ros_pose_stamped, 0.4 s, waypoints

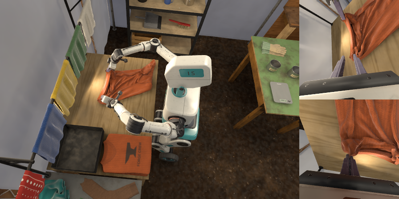R 653 -252 890, 42 1 -91, -11 99 -4, 3. L 596 26 925, 56 -47 -69, -80 -7 -60, 34. Base. Camera 203 672 2304, 3 -46 -89, -98 -18 6
right_pose: {position: {x: 0.6535, y: -0.2525, z: 0.8904}, orientation: {x: -0.061, y: 0.975, z: -0.009, w: 0.214}}
right_gripper: {position: 0.0028}
left_pose: {position: {x: 0.5955, y: 0.0259, z: 0.9247}, orientation: {x: -0.617, y: 0.681, z: -0.390, w: 0.054}}
left_gripper: {position: 0.0341}
base: {forward: 0.0000, left: 0.0000, turn_left: 0.000}

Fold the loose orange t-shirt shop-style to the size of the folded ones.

right_pose: {position: {x: 0.6535, y: -0.2520, z: 0.8903}, orientation: {x: -0.060, y: 0.975, z: -0.009, w: 0.213}}
right_gripper: {position: 0.0026}
left_pose: {position: {x: 0.5981, y: 0.0196, z: 0.9190}, orientation: {x: -0.650, y: 0.678, z: -0.341, w: 0.048}}
base: {forward: -0.0003, left: 0.0000, turn_left: 0.000}
